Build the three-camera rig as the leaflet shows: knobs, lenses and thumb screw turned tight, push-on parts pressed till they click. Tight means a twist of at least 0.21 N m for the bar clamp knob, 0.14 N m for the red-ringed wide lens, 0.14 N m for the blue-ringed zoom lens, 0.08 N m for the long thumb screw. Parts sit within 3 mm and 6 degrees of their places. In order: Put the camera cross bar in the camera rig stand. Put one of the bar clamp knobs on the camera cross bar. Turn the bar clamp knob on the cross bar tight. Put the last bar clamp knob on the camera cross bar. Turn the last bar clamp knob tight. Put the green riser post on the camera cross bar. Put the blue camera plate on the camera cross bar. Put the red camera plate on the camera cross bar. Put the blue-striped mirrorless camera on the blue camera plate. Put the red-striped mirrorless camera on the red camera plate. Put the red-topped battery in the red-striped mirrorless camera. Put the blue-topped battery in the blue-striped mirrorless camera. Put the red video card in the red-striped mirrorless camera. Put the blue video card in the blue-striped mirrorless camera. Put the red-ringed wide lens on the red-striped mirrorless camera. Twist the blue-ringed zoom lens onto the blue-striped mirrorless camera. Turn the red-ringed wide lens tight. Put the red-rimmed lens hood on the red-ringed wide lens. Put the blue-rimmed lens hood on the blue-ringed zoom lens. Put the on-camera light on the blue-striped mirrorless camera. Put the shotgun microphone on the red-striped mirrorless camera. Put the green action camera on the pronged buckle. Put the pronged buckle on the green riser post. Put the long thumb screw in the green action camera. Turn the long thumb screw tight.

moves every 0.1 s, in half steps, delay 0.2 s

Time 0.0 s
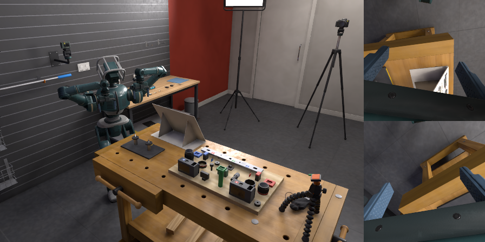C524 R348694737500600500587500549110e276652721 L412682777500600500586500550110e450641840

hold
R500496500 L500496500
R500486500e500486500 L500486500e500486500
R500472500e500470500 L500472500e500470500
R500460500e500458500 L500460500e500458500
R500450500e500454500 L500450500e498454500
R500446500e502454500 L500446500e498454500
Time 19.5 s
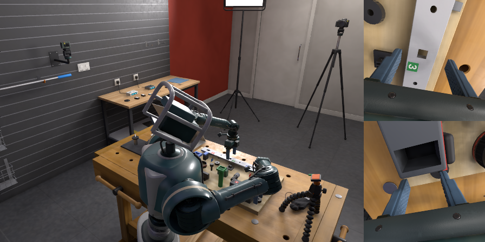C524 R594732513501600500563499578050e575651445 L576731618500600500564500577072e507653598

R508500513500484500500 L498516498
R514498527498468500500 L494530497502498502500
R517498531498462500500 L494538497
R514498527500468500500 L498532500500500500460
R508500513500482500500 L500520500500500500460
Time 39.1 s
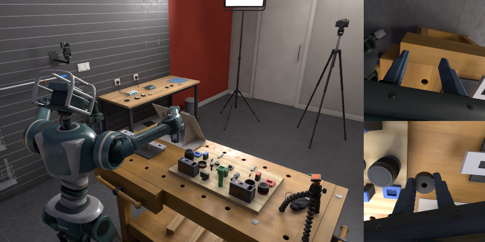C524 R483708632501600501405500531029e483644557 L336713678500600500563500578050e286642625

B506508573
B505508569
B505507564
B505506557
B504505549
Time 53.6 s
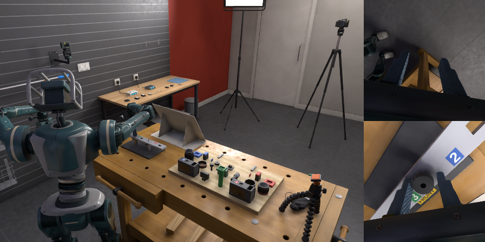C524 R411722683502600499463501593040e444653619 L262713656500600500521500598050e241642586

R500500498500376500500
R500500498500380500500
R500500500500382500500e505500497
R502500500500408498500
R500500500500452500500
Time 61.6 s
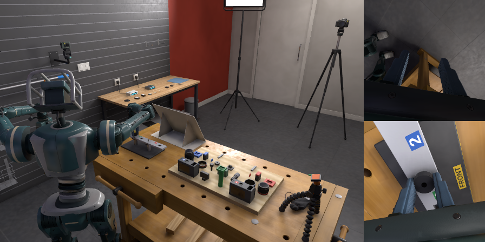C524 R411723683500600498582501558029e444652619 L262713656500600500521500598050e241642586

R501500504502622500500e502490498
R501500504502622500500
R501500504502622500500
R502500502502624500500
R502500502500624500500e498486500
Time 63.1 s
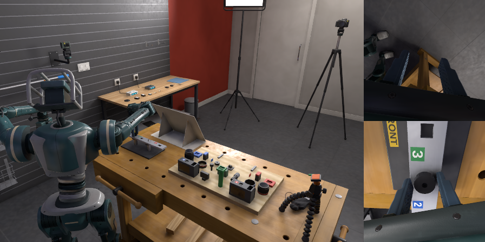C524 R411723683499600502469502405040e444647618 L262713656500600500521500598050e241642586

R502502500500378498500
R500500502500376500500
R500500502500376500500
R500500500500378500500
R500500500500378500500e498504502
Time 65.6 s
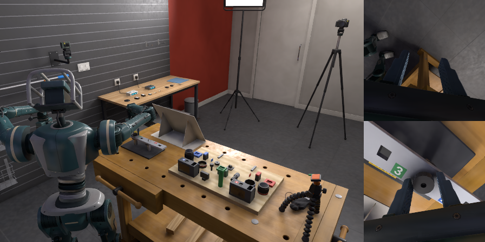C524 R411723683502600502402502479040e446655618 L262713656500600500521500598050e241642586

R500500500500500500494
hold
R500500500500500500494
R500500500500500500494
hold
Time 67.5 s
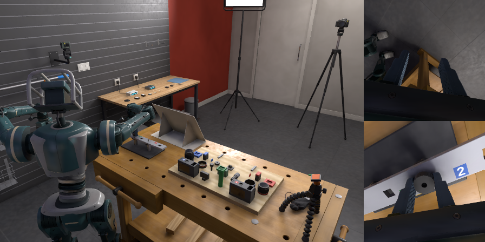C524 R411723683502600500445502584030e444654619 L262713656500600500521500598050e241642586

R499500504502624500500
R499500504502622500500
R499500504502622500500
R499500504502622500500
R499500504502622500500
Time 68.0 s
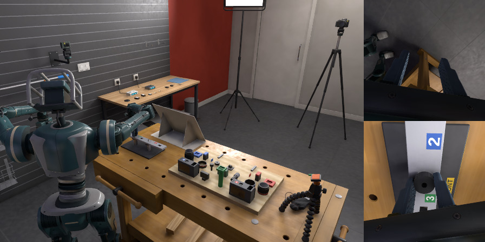C524 R411723683501600498550501587030e444653619 L262713656500600500521500598050e241642586

R499500504502624500500e500488498
R501500504502624500500
R501498504502624500500
R502498502502624500500
R502498502502622500500
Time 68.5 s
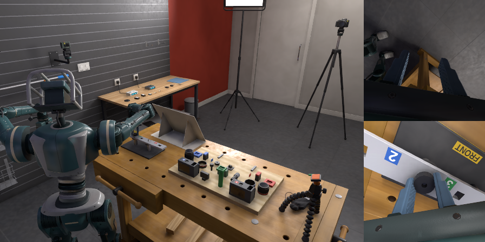C524 R411723683499600499600501495030e444651619 L261713656500600500521500598050e241642586

R502498502502624500500
R502498502502622500500
R502498502502622500500e498486500
R500498500500614502500
R498500500500596502500
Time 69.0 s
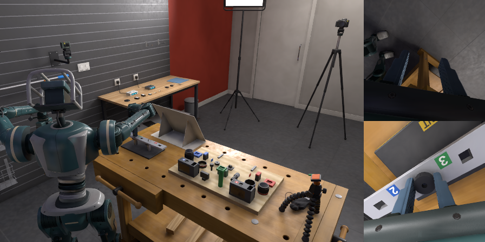C524 R411723683499600501542502409031e445650618 L262713656500600500521500598050e241642586

R498500500502560500500
R500500502502524500500
hold
R500500500500502500494
hold
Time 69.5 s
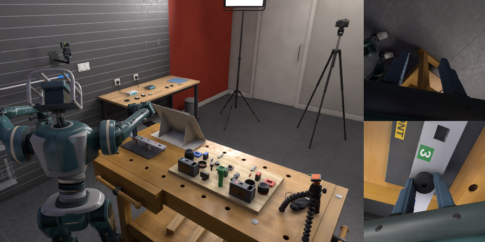C524 R411723683500600502487502401029e444647618 L262713656500600500521500598050e241642586

R500500500500502500517
hold
hold
hold
R500498500
R500484500
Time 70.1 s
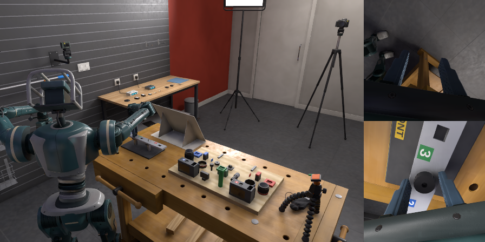C524 R411723683500600502486502401046e444648618 L262713656500600500521500598050e241642586

R500466498500496500518
R502446486500484500500
R503434470500466500500
R507434442500438500500
R509442420498412500500e559470449
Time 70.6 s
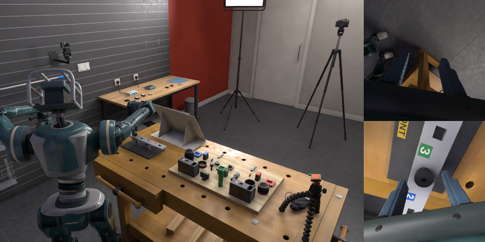C524 R411717682500600502491502400061e446645617 L262713656500600500521500598050e241642586

R511450407498396498500e562478443
R510452404498390498500e560486441
R512452405498392500500e556496442
R511452407498394500500e552500442
R509460418498408498500
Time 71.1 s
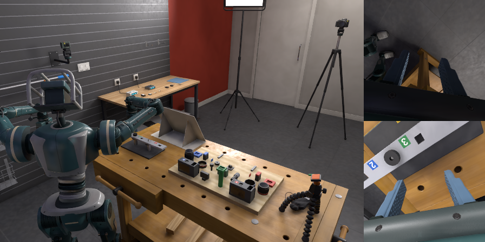C524 R413702662499600501562501422064e460638604 L262713656500600500521500598050e241642586

R506470436498426498500
R504482464498456500500
R502494486
hold
hold
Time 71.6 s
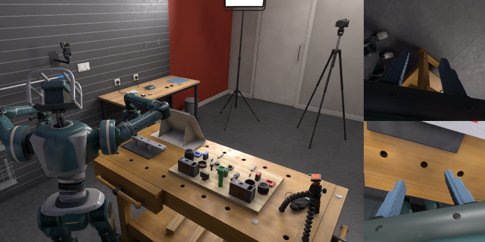C524 R415693644500600501599500483064e470639593 L262713656500600500521500598050e241642586

B500500499
B496497494
B490492484
B482486471
B474480460
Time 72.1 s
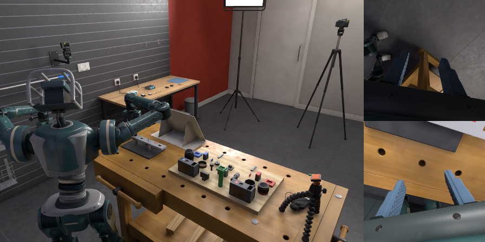C524 R419693642500600500598500482064e473639589 L265713657500600500523500597050e243642587

B467476451
R500500498500500500500 B462472441
B458469434
B454467430
R502500500 B452466428
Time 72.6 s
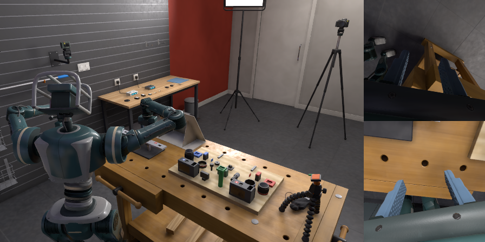C524 R449693616500600500594500466064e491639561 L300713655500600500538500592050e263642590

B451466426
B453467428
B456469432
B460471437
B464474444
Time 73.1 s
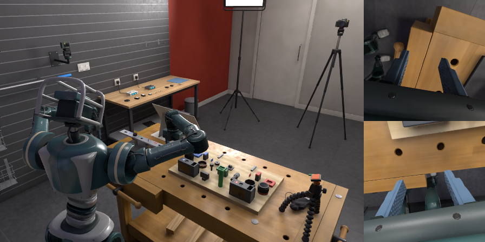C524 R488693565500600500582500443064e514639501 L354713641499600500561500579050e302642588

B470478453
B476482463
B485488475
B492493487
B500496492
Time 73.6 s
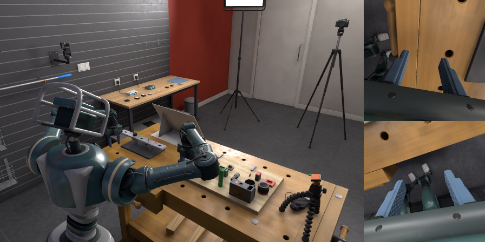C524 R506693524500600500570501429064e521639451 L389713624499600500574500567050e331642580

B509494487
B518488474
B527480459
B533474448
B540468437
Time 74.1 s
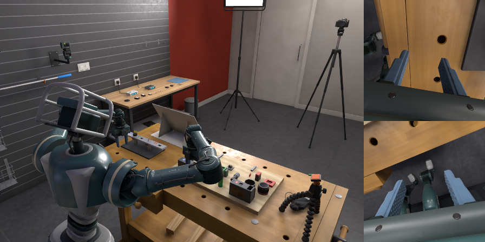C524 R514692520500600500566500425064e524639447 L402713626500600500578500563050e340642584

B544464429
B547461424
B548461423
B549460423
B547462425
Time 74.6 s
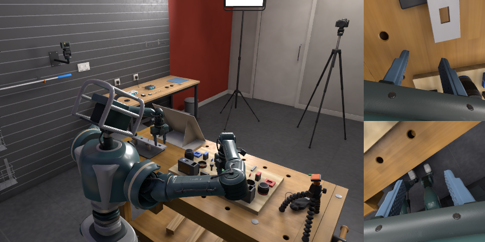C524 R550693497500600500546500411064e540639426 L468713628499600500591500542050e392642601

B544464429
B539468436
B533474447
B527480458
B518487471
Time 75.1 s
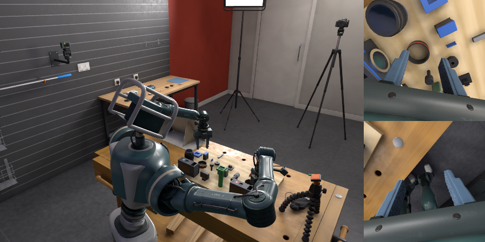C524 R581693465500600500522500402064e553639398 L533713612499600500598501518050e456642606

B509493485
hold
hold
hold
hold
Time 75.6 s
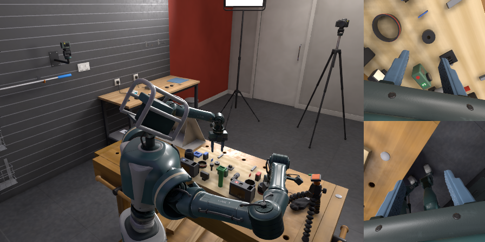C524 R587693455500600500515500401064e555639387 L551713605500600501599500511050e478642603

hold
hold
hold
L501516504
L505536507
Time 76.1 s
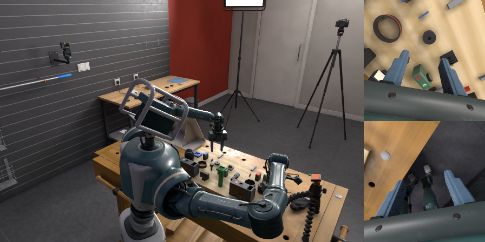C524 R587693455500600500515500401064e555639388 L550713605500600500599500511050e478642604

L508562511
L510574516
L508572511
L505558505
L502532502
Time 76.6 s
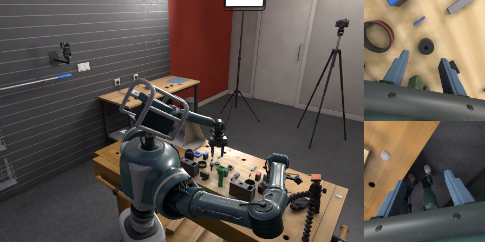C524 R587693455500600500515500401064e555639388 L552726608499600500599501511050e481648603

L500510502500498500500
L500500500
hold
L500502498
L500516498
L500530498
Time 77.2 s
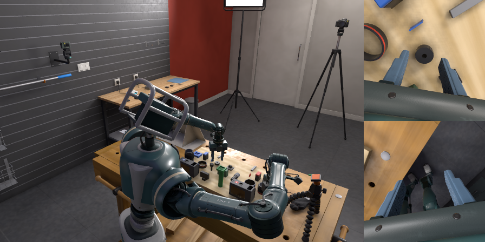C524 R587693455500600500515500401064e555639388 L552732608499600500599501511050e482652603

L500534498
L500530500
L498518500
L500506502500500498500
hold
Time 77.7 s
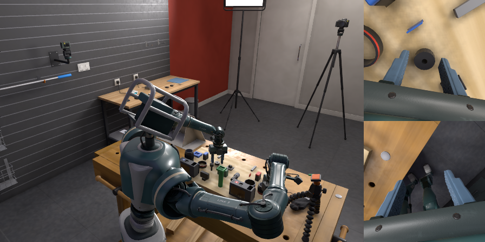C524 R587693455500600500515500401064e555639388 L552738608499600500599501511050e484655602

L500500500500500500460
L500500498500500500460
L500500500500500500460
L500500500500500500464
hold
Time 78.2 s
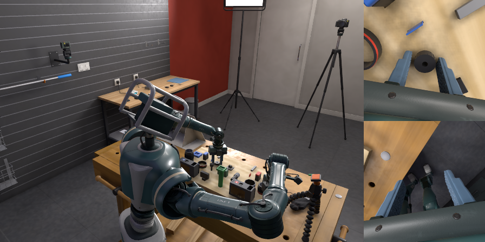C524 R587693455500600500515500401064e555639388 L552739608500600500599500511036e484656602

hold
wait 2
L500486500
L500470500
L500446502
L500430500
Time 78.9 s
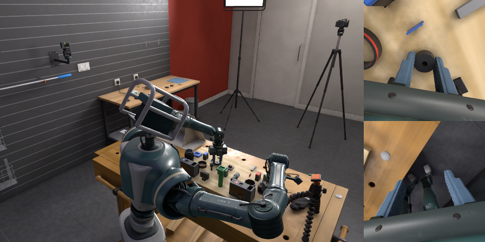C524 R587693455500600500515500401064e555639388 L552738608500600500599500511030e483655602

L500420502
L498422502
L488428510500492500500e483460503
L474442522500480500500
L448466544500462502500
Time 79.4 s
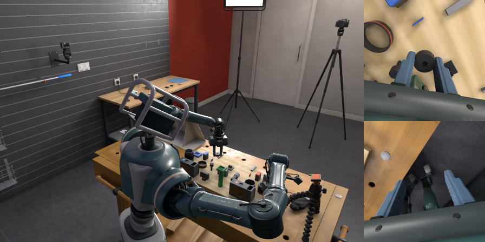C524 R587693455500600500515500401064e555639388 L552721608500600500599500511030e480647603

L427488563498448502500
L417498574498438500500
L415500575500436500500
L412500577502436500500
L411502575500436502500
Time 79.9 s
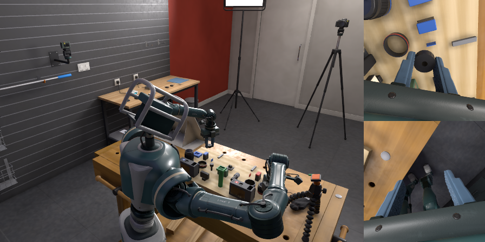C524 R587693455500600500515500401064e555639388 L538713620500600500589500546030e466643608

L413500575500436502500e429520513
L413500575500436500500
L413500575500436500500
L415500575500436500500
L415500575500436502500
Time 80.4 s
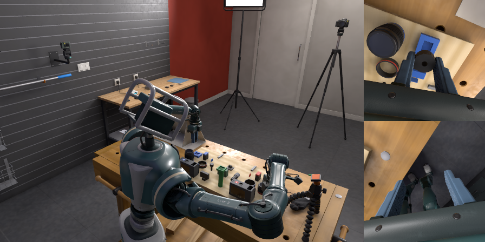C524 R587693455500600500515500401064e555639388 L512713641500600500543500590030e443647612

L412500577500436502500
L412500577502436500500
L413500575502436500500
L422500566500442500500
L436500556500452502500
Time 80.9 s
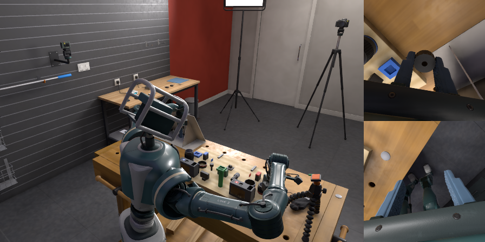C524 R587693455500600500515500401064e555639388 L492713658500600500493500600030e434650612

L460500536502470502500
L481500517502486500500
hold
hold
hold
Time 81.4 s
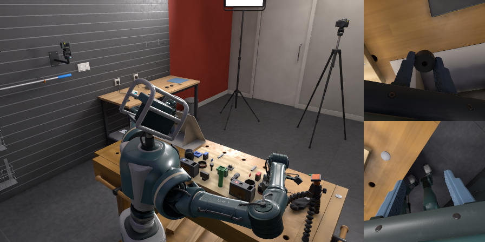C524 R587693455500600500515500401064e555639388 L477713670499600500458500591030e431652612

B497502500
B489506501
B477513503
B465520504
B456525505
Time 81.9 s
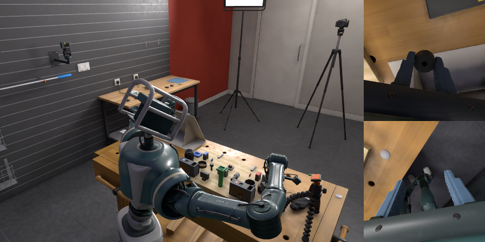C524 R584693456499600500515500401064e554639388 L475713670499600500458499591030e429652612

B450529505
B446531506
B444532506
B445531506
B449529505
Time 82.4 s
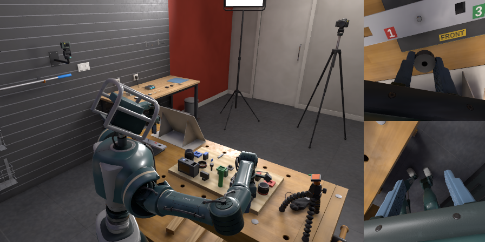C524 R556693459500600500517500401064e529639391 L442713672500600500456500590030e400652613

B457524505
B467519504
B478513502
B490507501
B502505504
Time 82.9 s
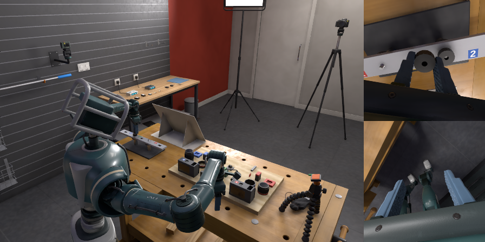C524 R529692462500600500519500402064e502639393 L412713673500600500454500589030e369652613

B514510510
B520516515
B519516514
B511510509
hold
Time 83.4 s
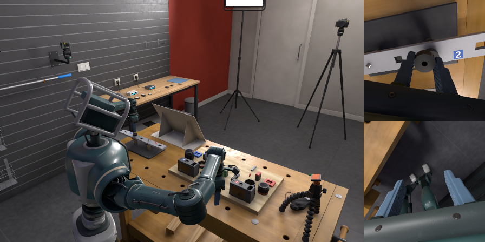C524 R531693473500600500522500402064e503639401 L407713680500600501452499587030e365652617

hold
hold
hold
hold
hold
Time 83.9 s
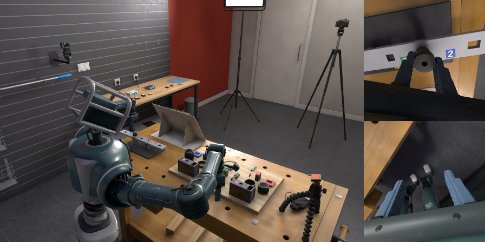C524 R532693476500600500523500403064e506639406 L406713682500600501451499587030e364652620

hold
hold
L516502490500506500500
L534502477500512500500
L562502457500520500500
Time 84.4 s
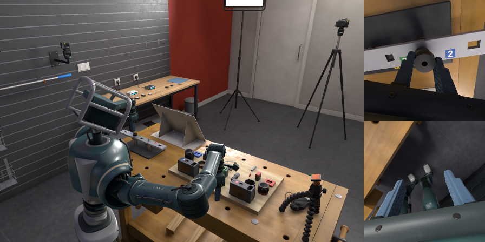C524 R532693477500600500523500403064e506639407 L407713681500600500452500588030e364652620

L580504444500526500500
L592506436500532500500
L592508436498532500500
L582514443498528500500
L566520454498522500500
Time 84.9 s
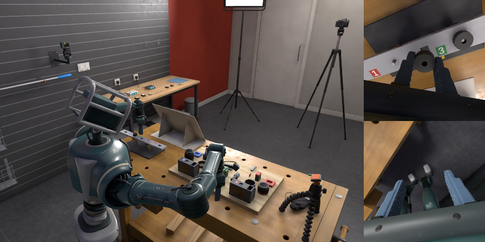C524 R532693476500600500523500403064e506639407 L425714670499600501471499596030e368651621

L539526472500514500500
L516526490e510498500
L502516498
hold
L500500500
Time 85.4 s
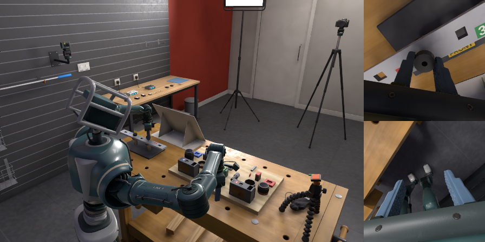C524 R532693476500600500523500403064e506639407 L437720662499600500485499599030e375651622

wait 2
L500502500
L500506500498502500500
L500512500
L500514500
L500512500
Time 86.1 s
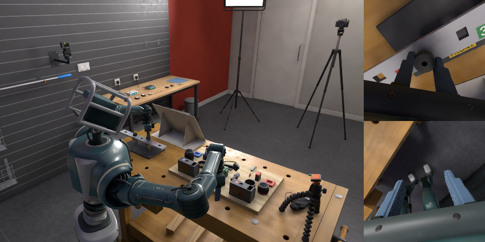C524 R532693476500600500523500403064e506639407 L437721662500600500485500599030e376651622

hold
L500502500
hold
hold
L500500500500536500500
L500500500500574500500
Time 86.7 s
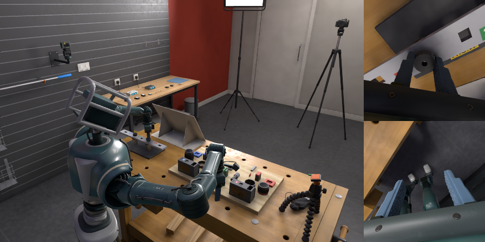C524 R532693476500600500523500403064e506639407 L437723662500600500485500599030e376651622

L500500500500602500500
L500500500500616498500
L500500500500622498500e498498500
L498500502500622500500
L498500502502622500500
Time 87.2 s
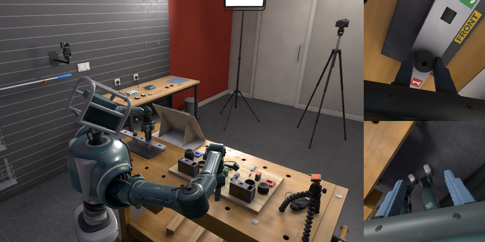C524 R532693476500600500523500403064e506639407 L437723661499600499549501587030e376652622

L498500502500622498500
L500500502500622500500
L500500502500622500500e502500500
L499500504500622498500
L499500504502624498500
